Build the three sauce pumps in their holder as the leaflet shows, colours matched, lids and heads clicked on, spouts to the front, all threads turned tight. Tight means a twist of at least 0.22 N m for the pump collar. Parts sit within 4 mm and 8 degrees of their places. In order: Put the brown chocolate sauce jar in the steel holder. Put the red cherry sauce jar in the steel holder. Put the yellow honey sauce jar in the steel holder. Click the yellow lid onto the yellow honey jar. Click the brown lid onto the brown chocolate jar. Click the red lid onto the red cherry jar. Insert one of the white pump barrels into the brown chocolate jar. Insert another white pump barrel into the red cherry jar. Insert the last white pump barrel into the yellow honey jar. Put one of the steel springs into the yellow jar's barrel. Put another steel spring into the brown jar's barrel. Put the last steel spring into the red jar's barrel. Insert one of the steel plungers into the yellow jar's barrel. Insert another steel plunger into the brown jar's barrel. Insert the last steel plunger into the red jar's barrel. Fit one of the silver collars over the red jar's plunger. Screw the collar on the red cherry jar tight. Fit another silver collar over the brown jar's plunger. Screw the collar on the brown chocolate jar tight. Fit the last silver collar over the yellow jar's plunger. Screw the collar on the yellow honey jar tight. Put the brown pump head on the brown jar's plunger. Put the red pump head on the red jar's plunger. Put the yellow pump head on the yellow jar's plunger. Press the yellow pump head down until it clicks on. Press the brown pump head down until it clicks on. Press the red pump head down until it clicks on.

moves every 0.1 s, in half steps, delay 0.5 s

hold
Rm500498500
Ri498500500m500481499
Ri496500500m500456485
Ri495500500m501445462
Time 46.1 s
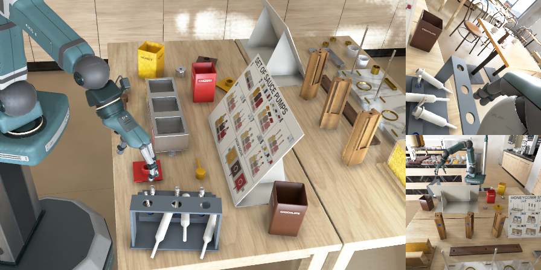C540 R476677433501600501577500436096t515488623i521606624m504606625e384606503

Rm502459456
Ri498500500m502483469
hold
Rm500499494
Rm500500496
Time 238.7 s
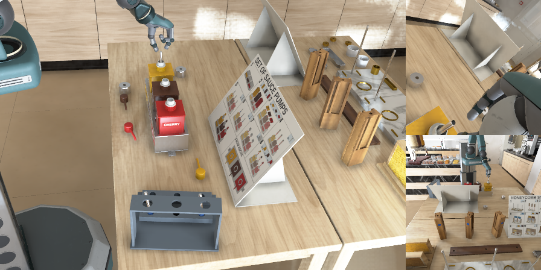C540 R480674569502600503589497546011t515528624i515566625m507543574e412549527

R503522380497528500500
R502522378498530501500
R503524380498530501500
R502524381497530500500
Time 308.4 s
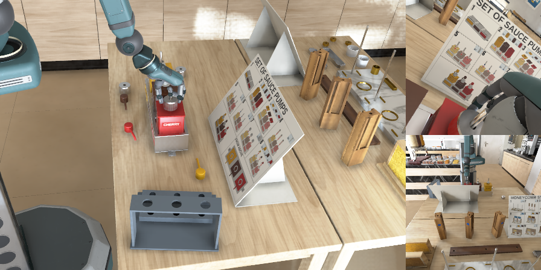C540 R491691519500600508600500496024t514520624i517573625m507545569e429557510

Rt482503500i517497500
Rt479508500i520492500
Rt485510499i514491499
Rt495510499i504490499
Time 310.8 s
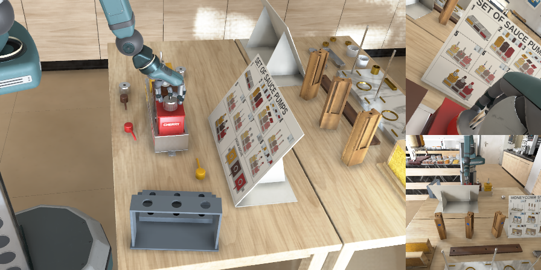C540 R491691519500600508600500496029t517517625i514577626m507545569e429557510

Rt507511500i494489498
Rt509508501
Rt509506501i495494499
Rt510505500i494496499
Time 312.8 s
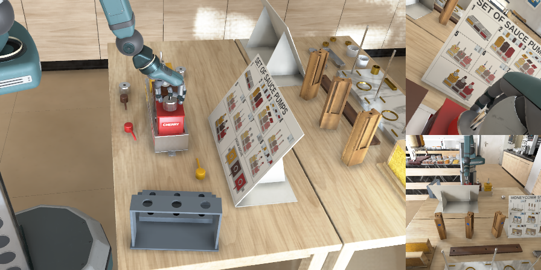C540 R491691519500600508600500496030t512516625i518578626m506545569e429557510

R500500500t508512500i494490498
Rt509507500i495494499
Rt509506500i494496499
Rt511505500i493496499
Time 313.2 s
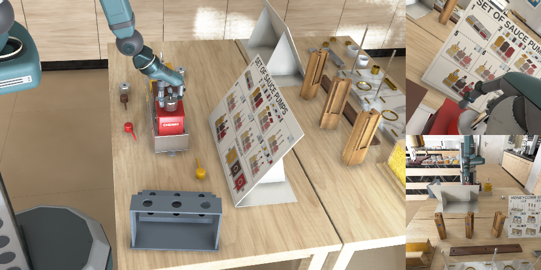C540 R491691519500600508600500496018t493524624i536569625m506545569e429557510

Rt513505500i492497499
Rt514505499i491497498
Rt514506498i490497498
Rt514507498i489496498
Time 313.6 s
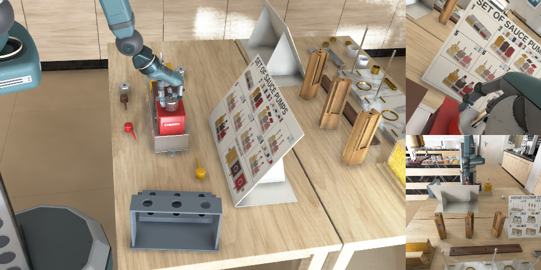C540 R491691519500600508600500496013t495527624i533565625m506545569e429557510

Rt513508499i490494499
Rt511509499
Rt507507499i497495499
Rt505501500i499500500
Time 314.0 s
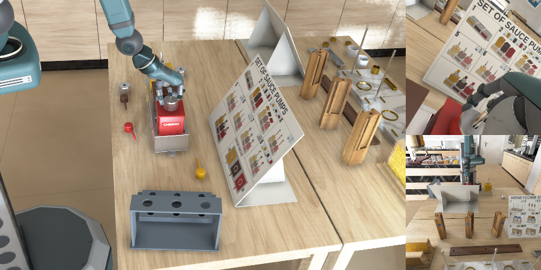C540 R491691519500600508600500497020t503523624i526569625m506545569e429557510

Rt502496500i499505500
hold
Rt499497500
Rt498498500i500502500
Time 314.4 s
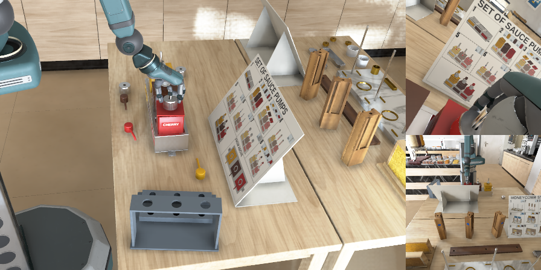C540 R491691520500600508600500497024t514520624i515573626m506545569e429557510

Ri501501500
Rt501500500i500499500
Rt500499500i501500500m500500502
Rm500499504
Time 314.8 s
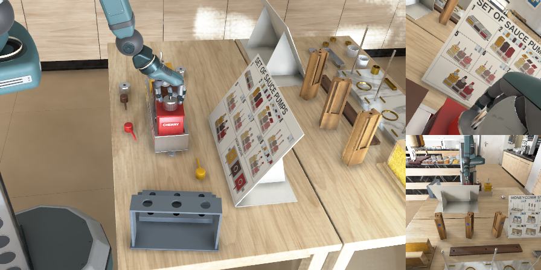C540 R491691519500600508600500496029t517517624i514577625m506545569e429557510

Rm500499504
R500500497t499498500i500502500m500499504
R500496494503504500500
R501494492503506500500t499505500i500495500
Ri500495500
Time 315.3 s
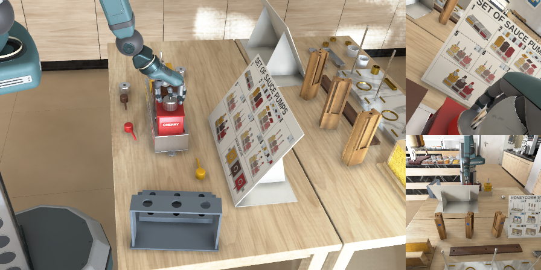C540 R491691519500600508600500496031t516515624i515578626m506545570e429557510

Rt500505500i500495500m500500499
Rt500501500i500494500
Rt501508499i501491499
Rt502521495i503480495m500500497
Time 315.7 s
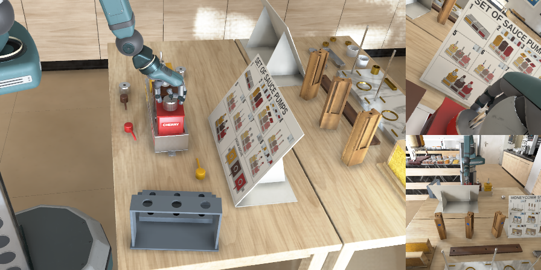C540 R491690518500600508600500494033t515514624i515580626m506544575e429557510

Rt503533490i504470490
Ri504470489m500500497
R500500500t503533490i504468489m500500497
R500506500m500500497
R500510500m500500497
R500514500m500500497
R500518500
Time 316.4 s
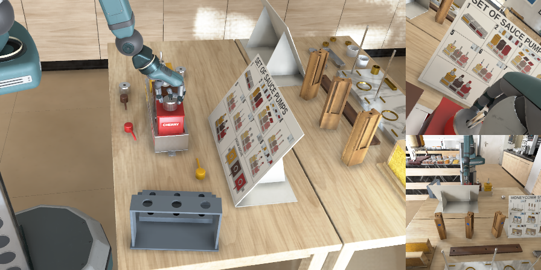C540 R491690518500600509600500494023t515520624i516572625m507544572e429557509

Rt504533490m500500497
hold
hold
R503502500500500500500t503533490m500501498
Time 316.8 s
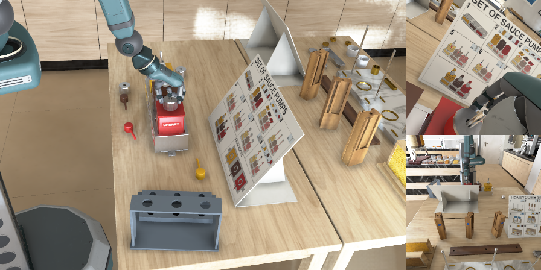C540 R491690518501600509600500494023t515520624i518572626m507544568e429557509

hold
hold
hold
hold
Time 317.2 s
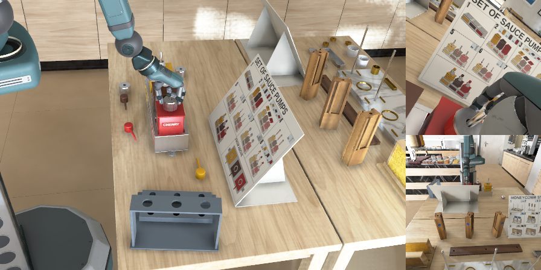C540 R491691517501600509600500493023t515520624i518572626m507544565e430557509

R500500500
hold
hold
hold
R500500500
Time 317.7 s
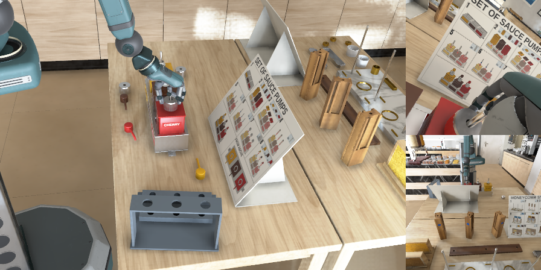C540 R492691517501600509600499493023t514520624i518572626m507545563e429557509

Rt505533489
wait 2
Rt503524494i500476493
Rt501507499i500493499
Rt500499500i501501500
Rt500497500i501503500
Rt500494500i500505500m500500501
Rt501492500i498508500m500499505
Rt501495500i497505500m500500506
Rt501498500m500500506
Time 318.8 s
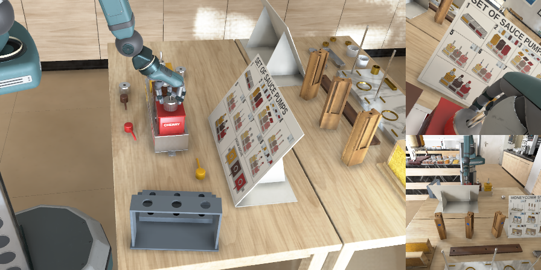C540 R492690517501600509600499493025t514519624i518573626m507545563e429557509

Rt501501500m500500506
Rm500499505
hold
hold
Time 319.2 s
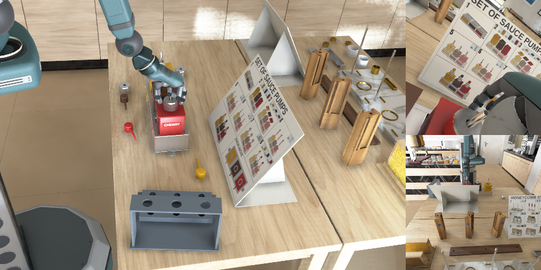C540 R492690517501600509600500493035t514512624i517580626m507544566e429557509

R498506501496494501500t500501500i499499500
R498510504490486501500
R500506503487482500500
R500498503486480499500
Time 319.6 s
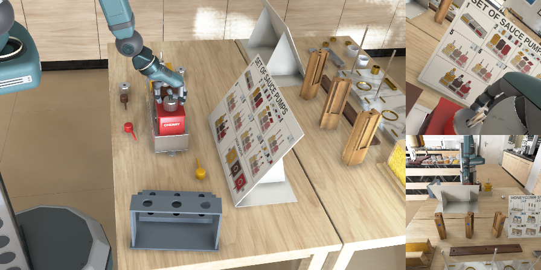C540 R492690517501600509600500493035t515512624i516581626m507543573e429557509

R500492503486480499500
R500492503487482498500
R500494503489484499500
R498496501490486501500
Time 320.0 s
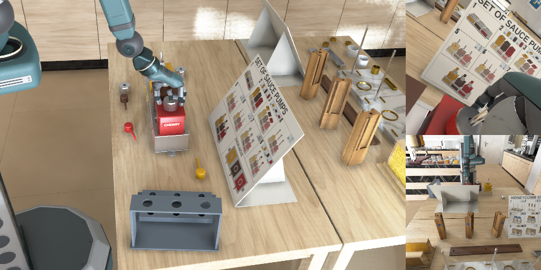C540 R491692518500600504600500500034t515513624i515580626m507543574e430557510

R500496500493490501500
R500498500497496500500
hold
Rt500506500i500494500
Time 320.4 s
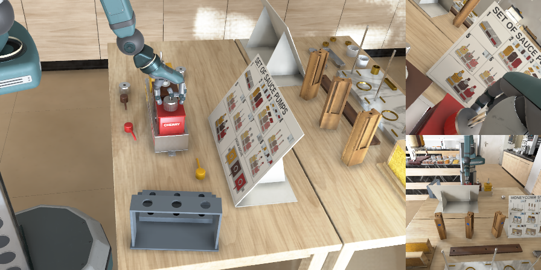C540 R492691518502600495599499513033t515513624i515580626m507543574e429557510

Rt500511500
Ri500494500
Rt500504500i500494500
Rt501507499i502488498m500500499
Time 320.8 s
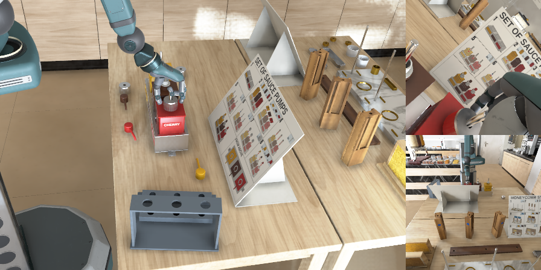C540 R491690518502600491598500519033t515513624i515580626m507543574e428556510

Rt502517496i503479495m500500497
Rt502519495
R500506500t500511497i501488497m500500497
R500510500503504500500t500511498m500500497
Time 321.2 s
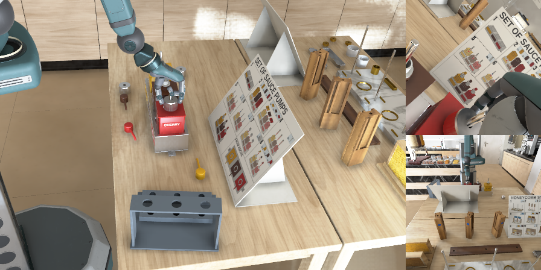C540 R491690518502600491598500519024t515520625i515575626m507543574e428556510

R499510498507510502500t500513498i501487497m500500497
R499508498511516501500t502516497i502484497m500500497
R497508497514520501500t503519496i502482496m500500497
R497508497515522503500t504522495i502479495m500500497
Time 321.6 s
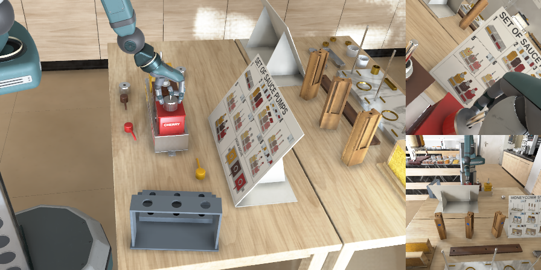C540 R492690518502600491598500519023t515520624i515573626m507543571e428556510

R499508496515524503500t506524494i503476493m500500497
R498508494517524501500t507526493i503474492
R498508494517524499500t509526493m500501498
R498508494517524499500
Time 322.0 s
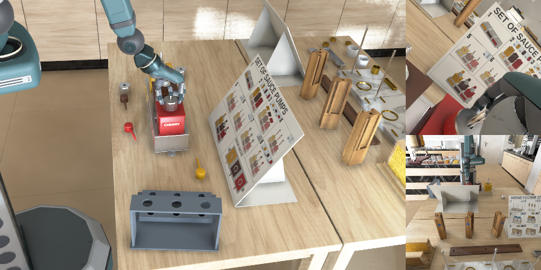C540 R492691518501600497599499511023t513520624i515572625m507544568e429557510

R498508494517524499500t509526493m500501499
R499508496517524499500
R499508496516522497500
R497508497512518498500
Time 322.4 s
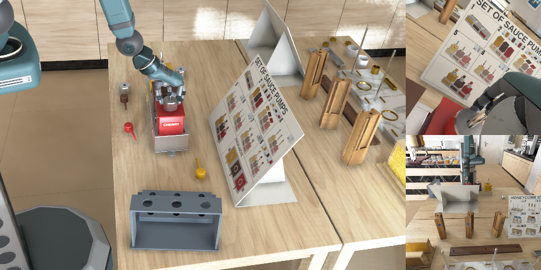C540 R491691518501600508600500495022t510520624i516572625m507544564e429557510

R499508498507510499500
hold
hold
R500506500497496503500
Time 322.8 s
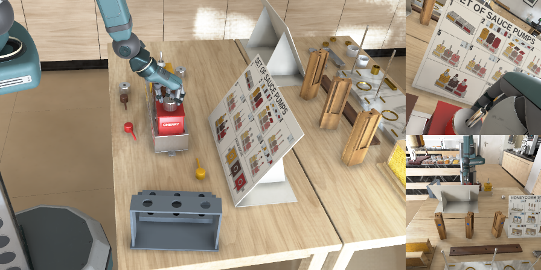C540 R491691517505598519598500479023t514520624i515572625m507545563e430557509

R501506502493492504500
R501504502491488502500
R501504502491488502500t504520495i502481495
Rt501507499i501493499
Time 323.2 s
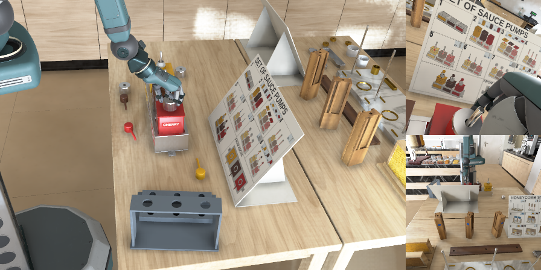C540 R491691517507597523596500473023t514520624i515572625m507545563e430558509

Rt499499500i501501500
Rt499497500i501503500
Rt499496500i500505500
Rt499493500i500508500m500499505
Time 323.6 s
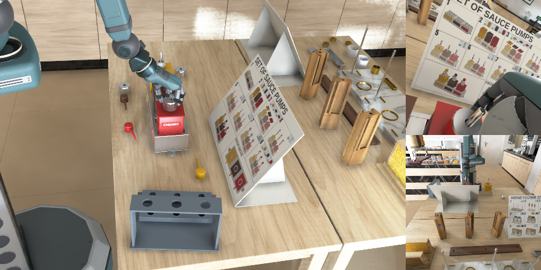C540 R491691517504598518598500480023t516520624i515572625m507545563e430557509

Rt500495500i500506500m500498507
Rt500498500i500503500m500498507
Rm500500506
hold
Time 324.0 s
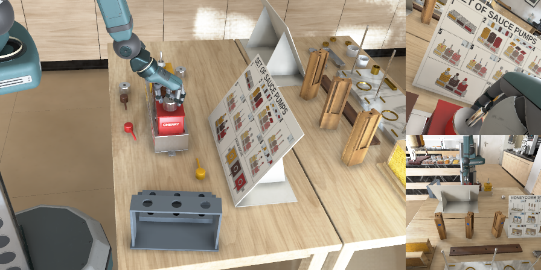C540 R491691517503598517598500481028t515517624i515575625m507545563e430557509

Rm500501503
hold
hold
R500500500494494500500t500501500i500499500
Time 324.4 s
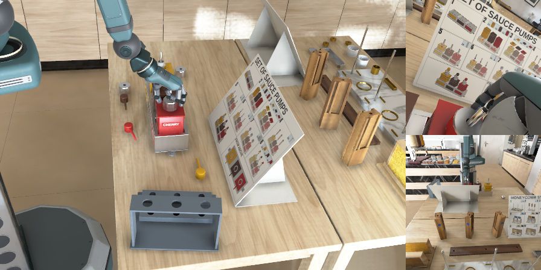C540 R491691517503598517598500481035t515512624i515581625m507543570e430558509

R500498503490488501500
R500496503487484500500
R500496503487482500500
R501498502487482500500
R503498503487482500500
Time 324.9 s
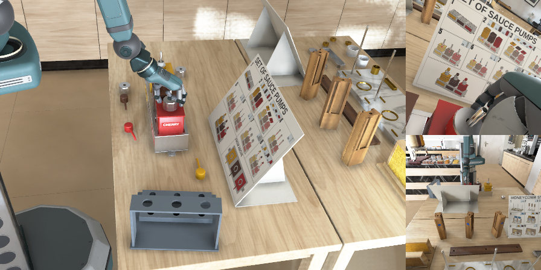C540 R491691517503599517598500482035t515512624i515581625m507544574e430558509

R501498504487482500500
R498498504487480500500
R500498503486480499500
R500498503487482500500
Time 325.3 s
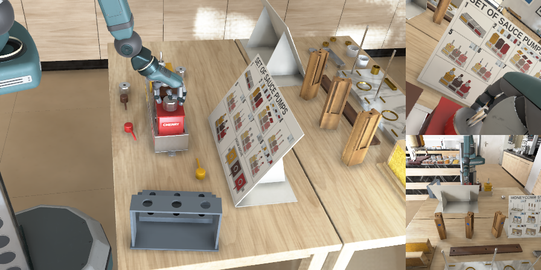C540 R491691517501600509600499494034t515513624i515580625m507544574e429557509

R500498503489484499500
R498498501492486499500
R498498501494492500500
hold
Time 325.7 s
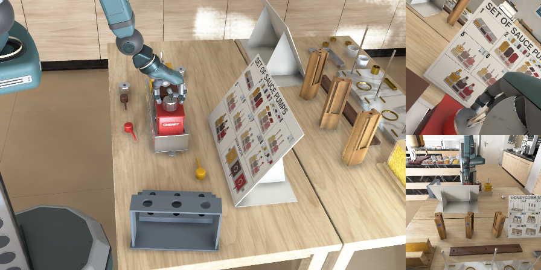C540 R491690518501600499600499507034t515513624i515580625m507544574e429557510

hold
Rt500506500i500494500
Rt500503500i500497500
Rt501511499i501489499m500500498
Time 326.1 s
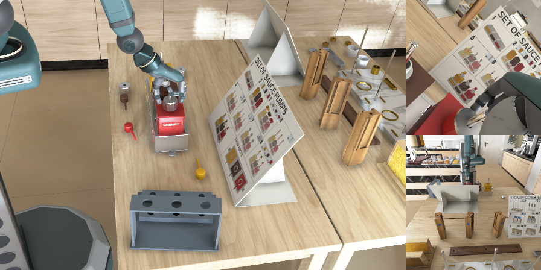C540 R491690518502600492598500518034t515513624i515580625m507544574e428556510

Rt501521496i502480496m500500497
Rt502526494i503474494m500500497
Rm500500497
Rt502527493i503474493m500500497
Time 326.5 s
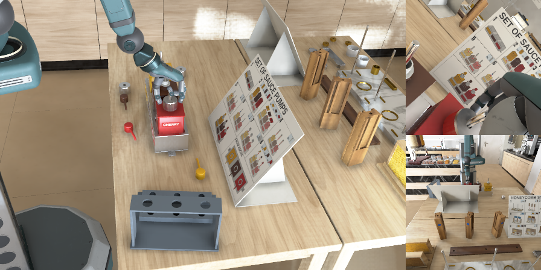C540 R491690518502600492598500519030t515516624i515577625m507544574e428556511

R500506500m500500497
R499512498501502502500t502520495i502481495m500500497
R500512497507510502500m500500497
R500512497510516502500t502523494i502478494m500500497
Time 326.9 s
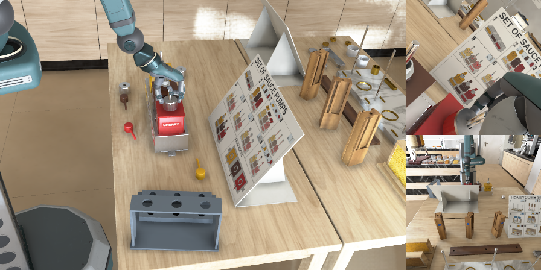C540 R491690518502600492598500519023t515520624i516573625m507544571e428556511

R499510496514520501500t503526493i502476493m500500497
R499510496515524503500t505528493i503475493m500500497
R499510493517524501500
R499510493517524501500t508527493m500501498
